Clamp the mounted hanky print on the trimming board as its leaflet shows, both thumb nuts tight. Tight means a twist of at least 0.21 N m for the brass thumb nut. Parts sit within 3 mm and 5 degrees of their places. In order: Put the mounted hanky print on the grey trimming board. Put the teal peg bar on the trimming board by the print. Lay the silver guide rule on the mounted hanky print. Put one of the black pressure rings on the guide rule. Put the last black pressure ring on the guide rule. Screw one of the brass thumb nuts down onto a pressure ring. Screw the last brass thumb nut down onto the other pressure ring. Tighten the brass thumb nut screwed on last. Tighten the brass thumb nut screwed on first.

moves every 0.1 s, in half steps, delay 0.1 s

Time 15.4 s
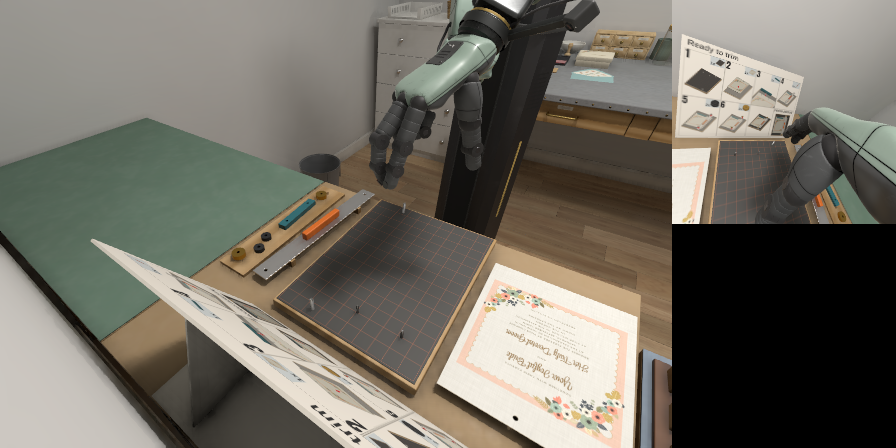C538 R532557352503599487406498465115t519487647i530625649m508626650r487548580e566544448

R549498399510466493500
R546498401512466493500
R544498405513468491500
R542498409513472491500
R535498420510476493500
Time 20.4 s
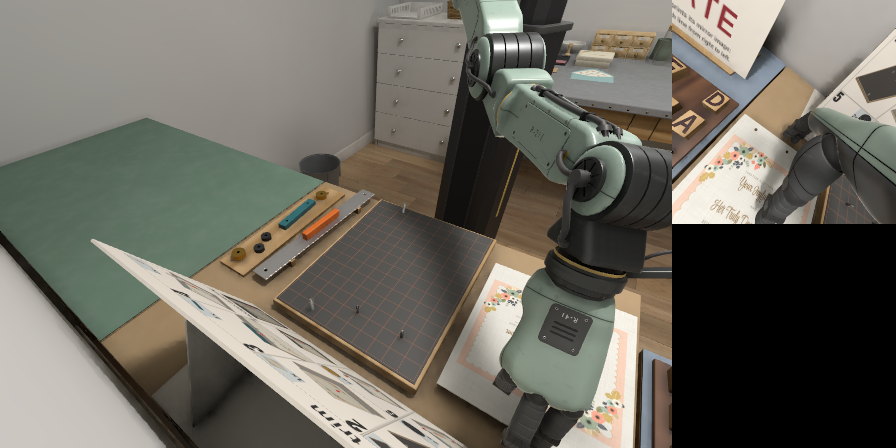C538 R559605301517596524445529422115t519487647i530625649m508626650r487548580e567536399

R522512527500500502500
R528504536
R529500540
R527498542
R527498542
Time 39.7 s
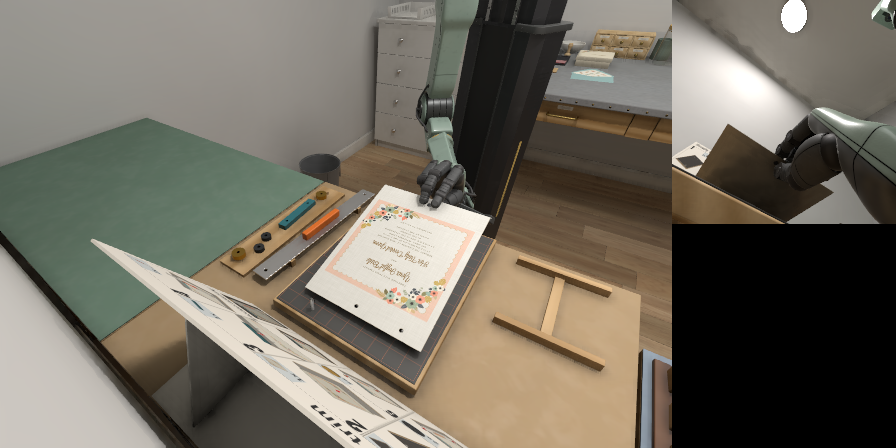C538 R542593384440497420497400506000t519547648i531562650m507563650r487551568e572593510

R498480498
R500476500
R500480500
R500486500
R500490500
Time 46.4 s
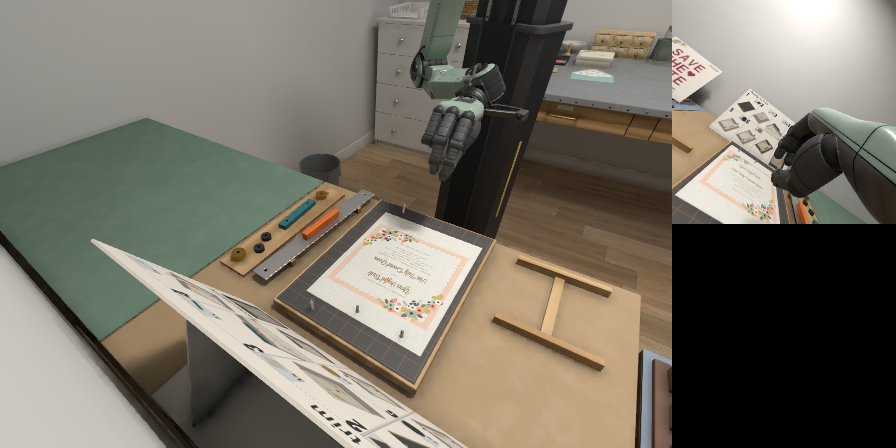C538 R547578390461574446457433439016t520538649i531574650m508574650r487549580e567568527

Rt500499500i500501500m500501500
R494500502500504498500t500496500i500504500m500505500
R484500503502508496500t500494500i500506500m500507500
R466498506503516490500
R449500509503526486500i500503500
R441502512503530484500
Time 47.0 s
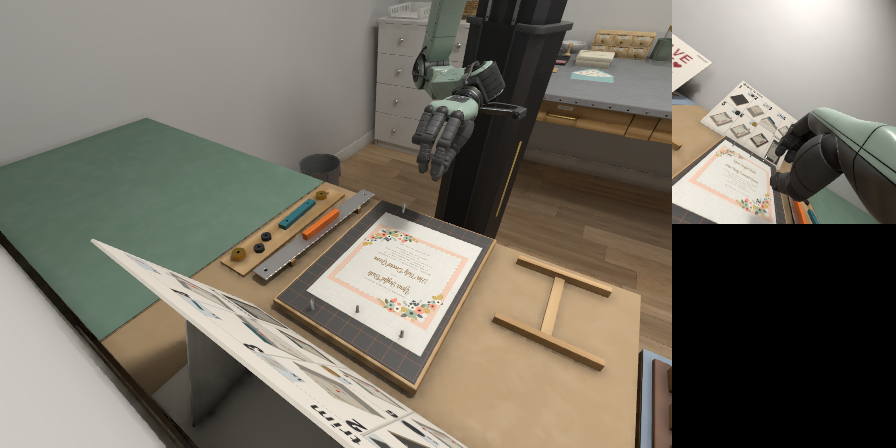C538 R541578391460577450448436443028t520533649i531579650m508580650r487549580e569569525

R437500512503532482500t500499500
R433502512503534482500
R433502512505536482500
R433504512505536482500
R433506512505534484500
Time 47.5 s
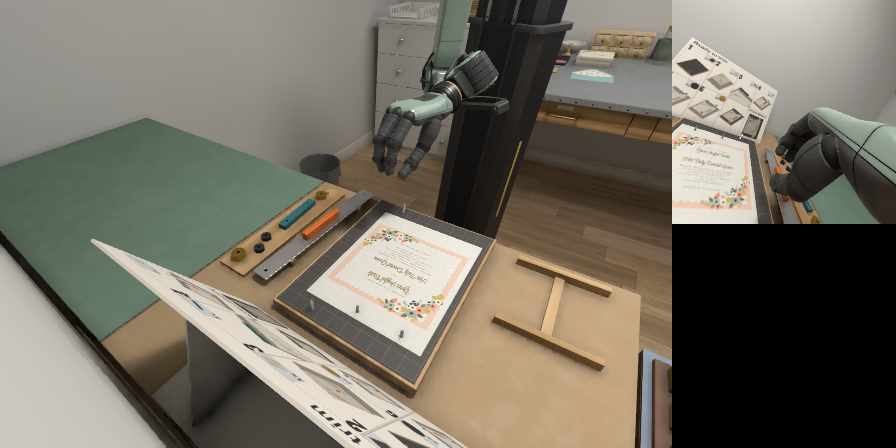C538 R523579395462585465423450462029t520532648i531580650m508581650r487549580e574572514

R433508512505534484500
R433508514503536482500
R431510514501536484500
R431512514501534486500
R431516514499536486500
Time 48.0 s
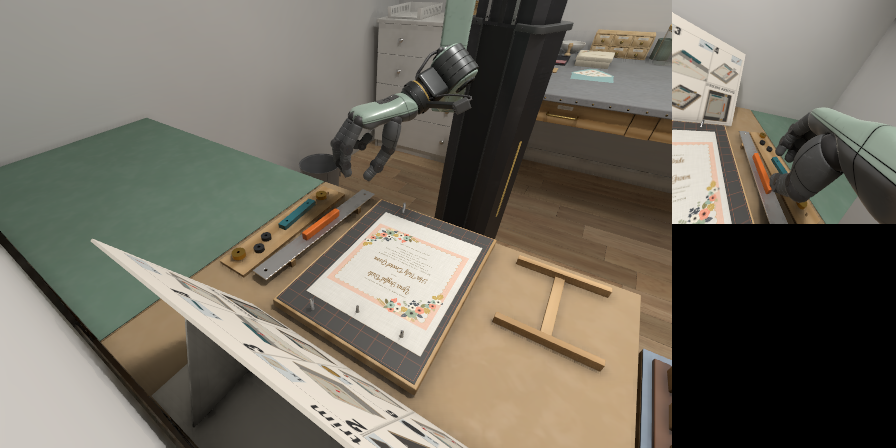C538 R503583400468593479406466491029t520532648i531580650m508581650r487549580e573574494

R431518514495536488500
R431522514495536488500
R431526514497536488500
R433530514499536486500
R439532512501534482500
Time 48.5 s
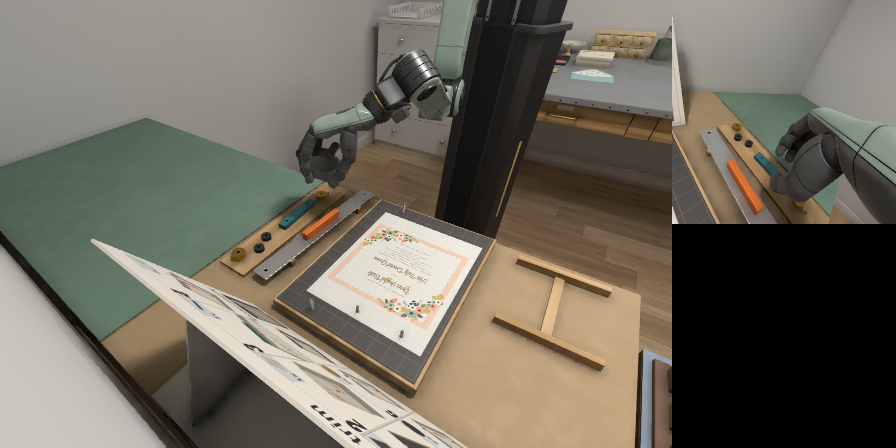C538 R486589404474595485405478521029t520532648i531580650m508581650r487549580e568574483

R445534510503532480500
R453538507507528478500
R462538506510526477500
R470538502512524477500
R480530501511518483500
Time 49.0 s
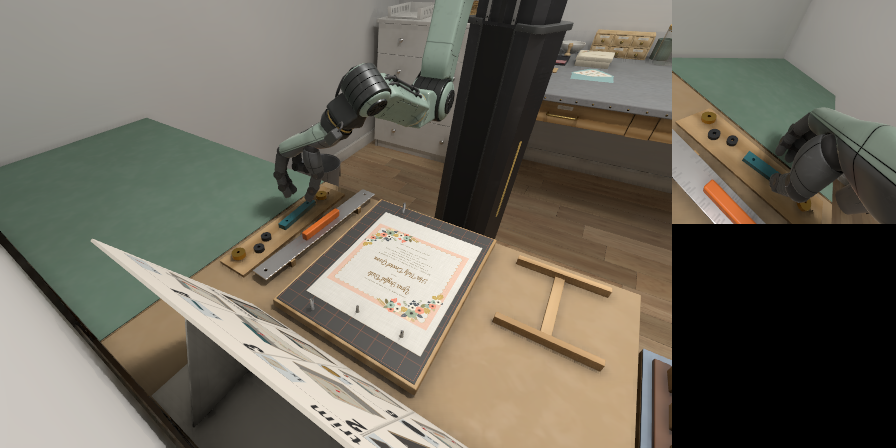C538 R474600407492600495412495547029t520532648i531580650m508581650r487549580e556571468

R490518501507510488500
R496508502505506492500
R498504500
R500502500500500500500
R500502500
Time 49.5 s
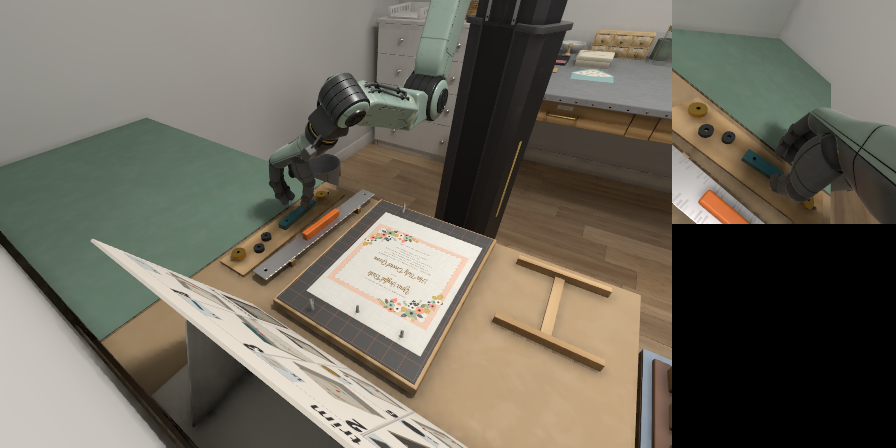C538 R472604407500600500415500553029t520532648i531580650m508581650r487549580e550567461

hold
hold
R502504500
R502510500
R500518500
R500524500
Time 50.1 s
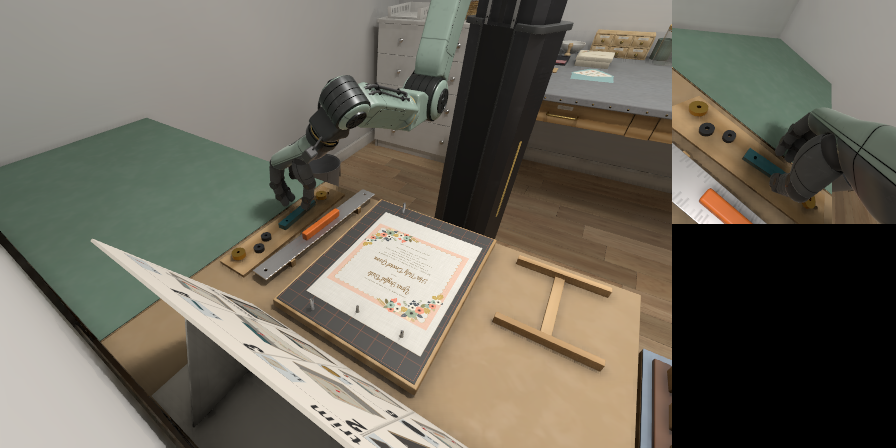C538 R472605407500600500415500553029t520532648i531580650m508581650r487549580e550568461

R500524500
R502522500t500501500i500498500m500498500
R502516500t500505500i500495500m500494500
R500508500t500508500i500495500
R500504500t500504500i500494500m500494500
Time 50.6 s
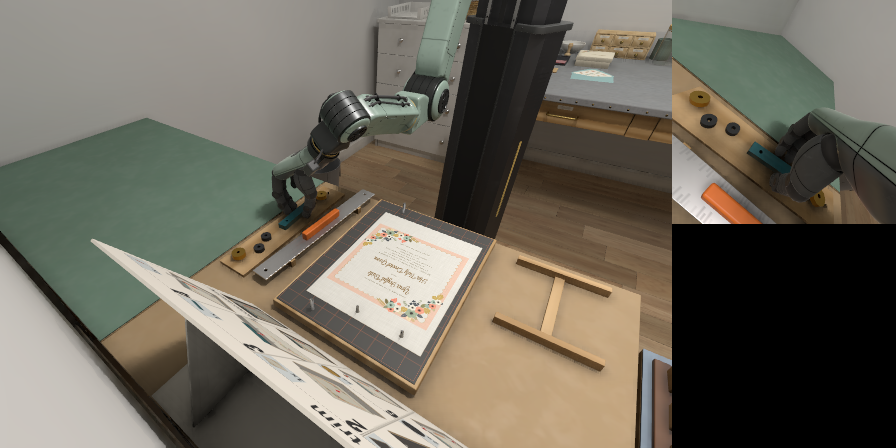C538 R472611407500600500415500553026t520533648i531578650m508579650r487549580e551568462

Rt500504500i500494500m500494500
Rt500500499i500499500m500499500
Rt501510497i499496498m500496497r500500498
Rt502520494i498493497m500493496r500500496
R500502500t503525492i498489496m499489495
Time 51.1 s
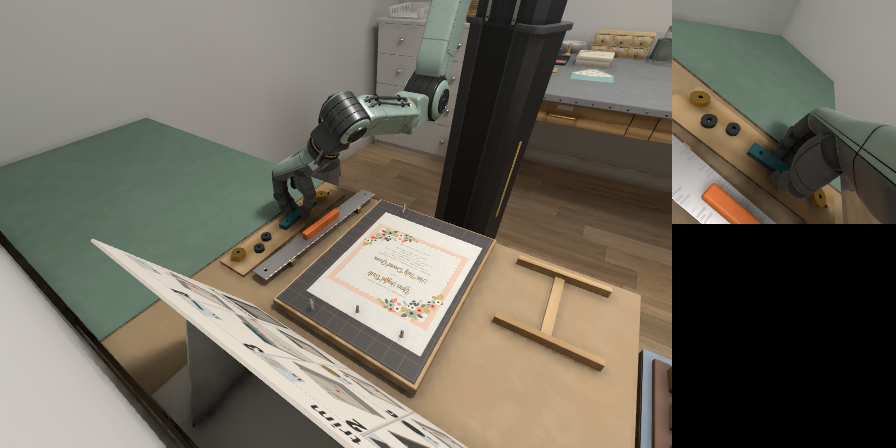C538 R472611407500600500415500553017t520537648i531573650m508573650r487549580e551568462

Rr500500496
Rt502523492i499488496m499488495r500500497
R500500500r500500497
R500492500m500489495r500500497
R500482500
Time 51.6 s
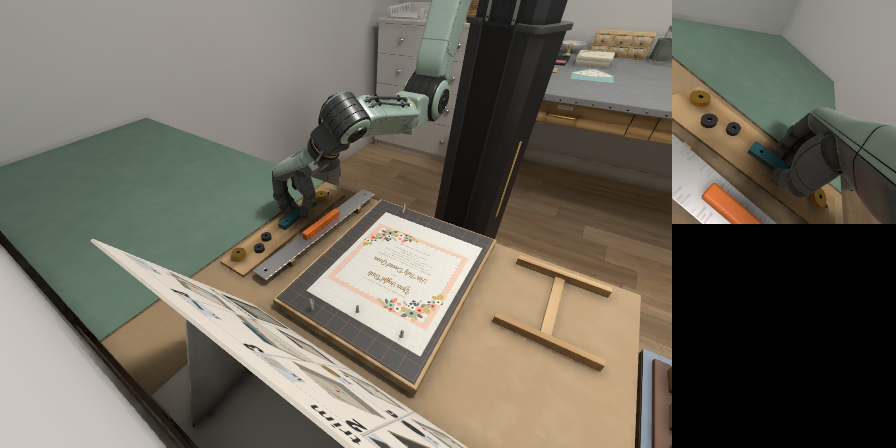C538 R472611407500600500415500553014t520540648i531573650m508573649r487549574e551568462

R500466498498498502500r500501497
R502454496498496504500
R509454487496492506500r500501497
R516462475491484511500
R522472463487478515500r500501498
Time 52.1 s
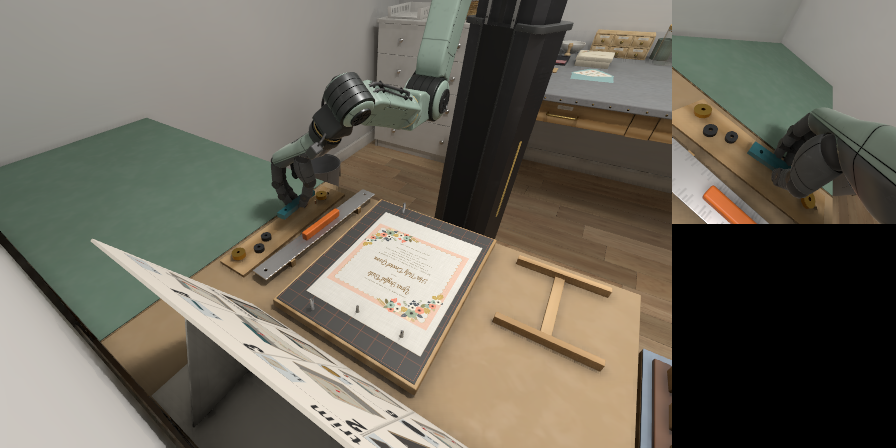C538 R473601404496600497413498549014t520540648i531573650m508573649r487550569e553569463

R529482456487472515500
R531486450487470515500
R532490446487470515500
R532492444489468515500
R532494442491466515500
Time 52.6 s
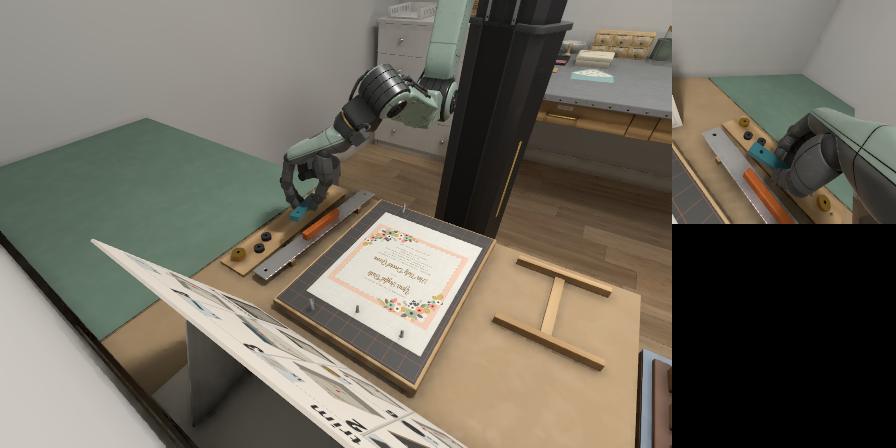C538 R480597392485598484404490527014t520540648i531573650m509573649r487551568e559571468

R534496440493466514500
R534494438493464512500
R534496436495464510500
R534498436499464508500
R534500434501464508500
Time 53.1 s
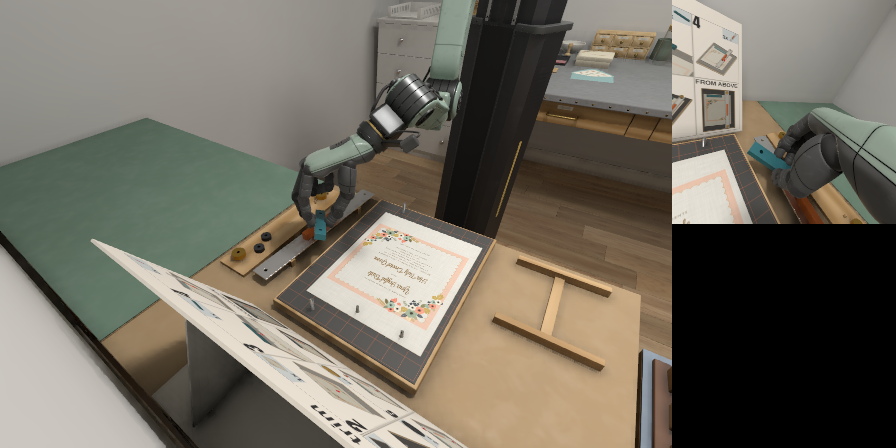C538 R489595375481594474402479496014t520540648i531573650m509573649r487551568e563572471

R534500432504464506500
R532500432506464504500
R532500432508464503500
R532502434510464501500
R530502434512466499500
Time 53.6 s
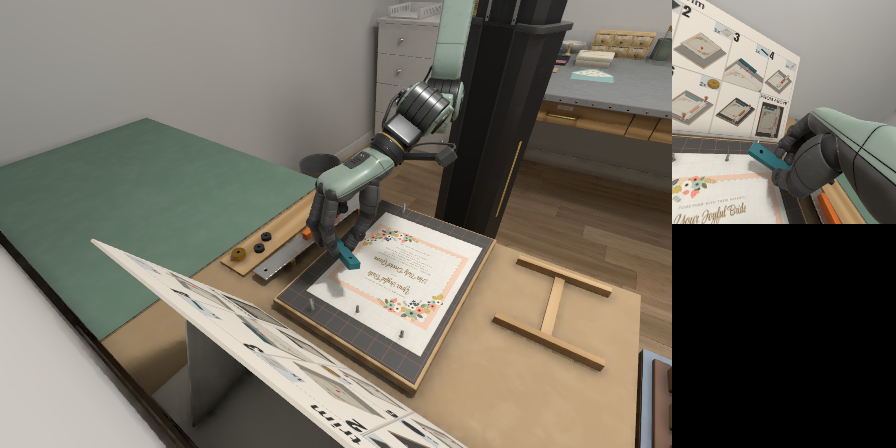C538 R499595356485595473411475462014t520540648i531573650m509573649r487551568e562571465

R528504436516466497500
R528504438518466497500
R528506440518468495500
R526510444518470495500
R521512449518472493500
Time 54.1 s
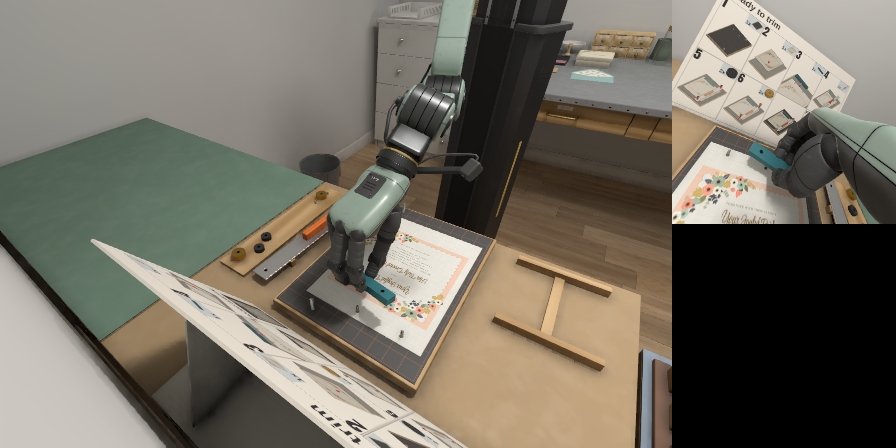C538 R507596339493599485427485433014t520540648i531573650m509573649r487551568e558565450

R519512457518476493500
R512510469514484495500
R507508482510490495500
R504506494
R500506498
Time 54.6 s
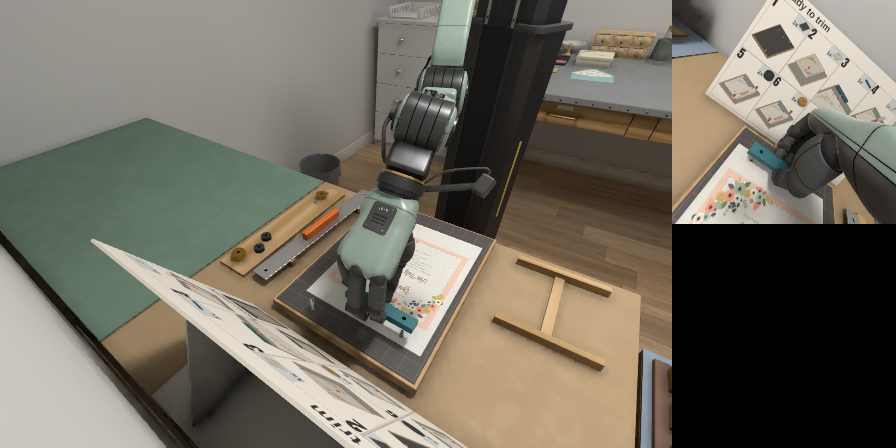C538 R512600330500600500441500419014t520540648i531573650m509573649r487551568e554557437

R500506500
R500502500
hold
hold
hold
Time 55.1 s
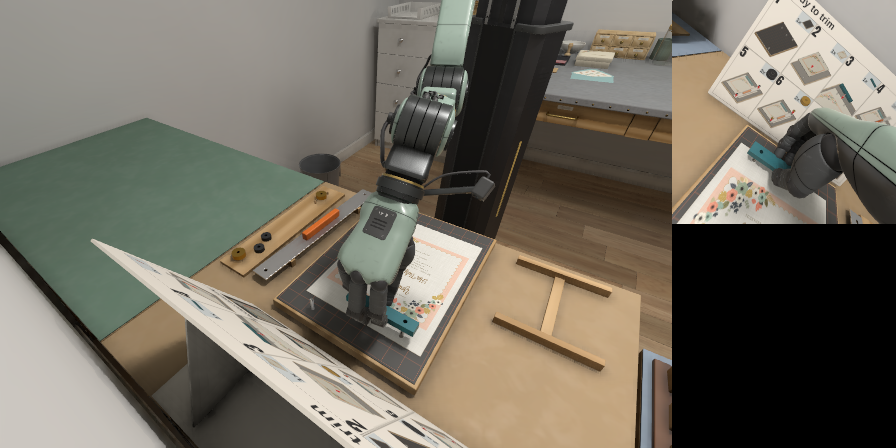C538 R512601329500600500442500419014t520540648i531573650m509573649r487551568e553557437

R498502502
R498504502500500502500
R498504502
R500504500
R500506500
R500508500
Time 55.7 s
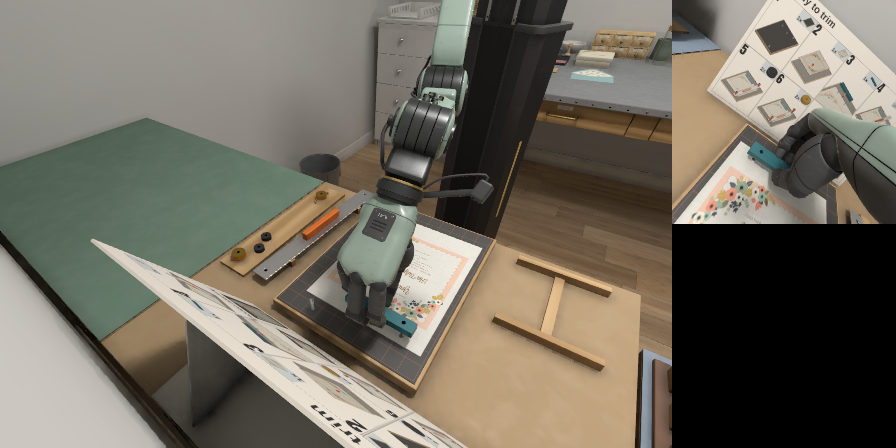C538 R512602329499600500442499419014t520540648i531573650m509573649r487551568e554557437

R500510500
R500510500
R500510500
R500510500
R500510502
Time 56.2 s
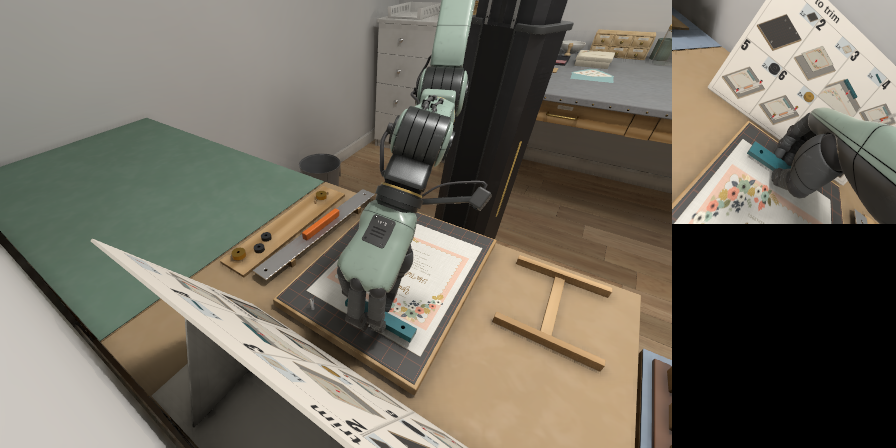C538 R512605329499600500442499419014t520540648i531573650m509573649r487551568e554558438

R500510502
R500510500
R500508500
hold
hold
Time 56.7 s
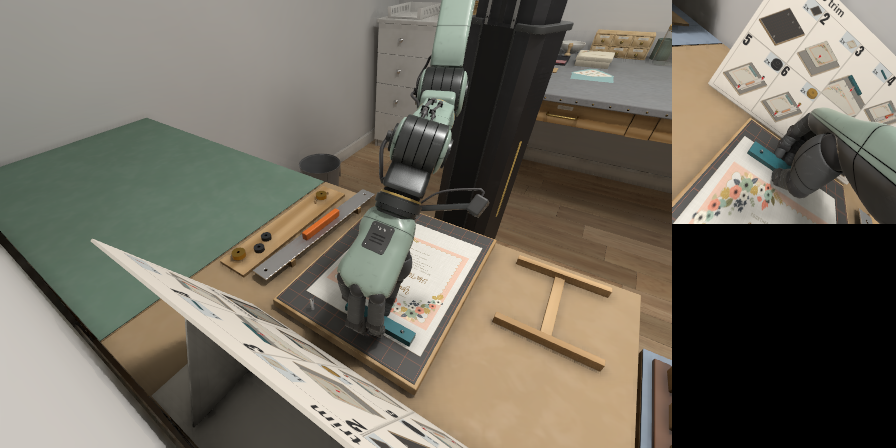C538 R512607329499600500442499419014t520540648i531573650m509573649r487551568e554558438

Rt502518494i498491497m499492497r500501500
Rt501506498i499497499m500497499r500501500
Rt500499500i500501500m500501500r500499500
Rr500499500
Rt500499500i500501500m500501500
Ri500501500
Rt500497500i500503500m500503500
Rt500496500i500503500m500504500
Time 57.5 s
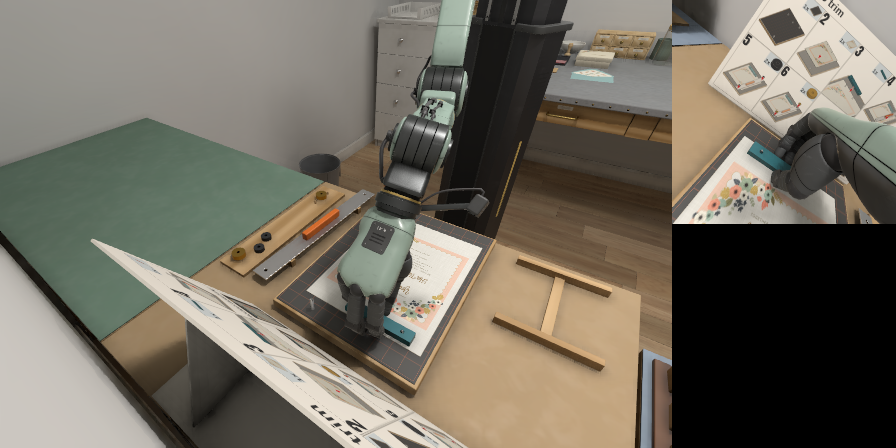C538 R512607329499600500442499419019t520537648i531575650m509575650r487551568e554558438

Rt500496500
Rt500498500m500501500
hold
Rt500501500
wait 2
R500492500
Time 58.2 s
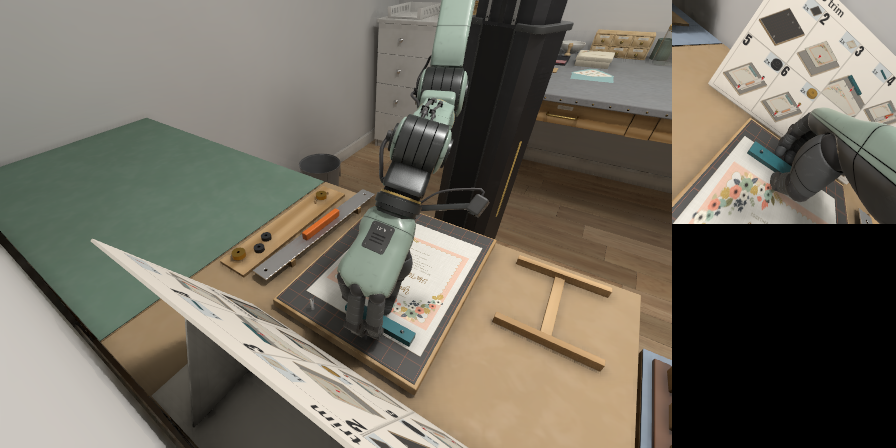C538 R512607329499600500442499419025t520534648i531578650m509578650r487551568e554558438

R500480502
R500466504496498502500m500501500r500499505
R497460510494494504500r500499506
R495464522488486507500t500499500r500500508
R490470531483478511500r500499507
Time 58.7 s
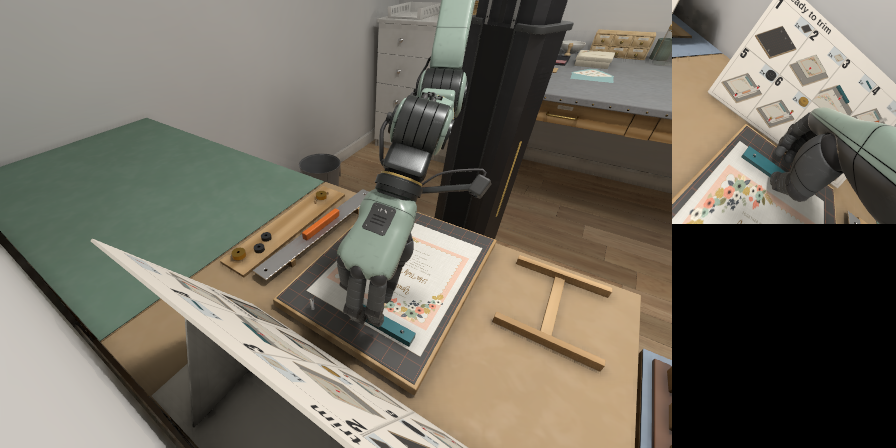C538 R511599331497600496445495417025t520534648i531578650m509579650r487549573e554559440

R487478541483474513500
R485484547483472515500r500499503
R483488551487470517500
R483490553491468517500r500500501
R481494553493466518500
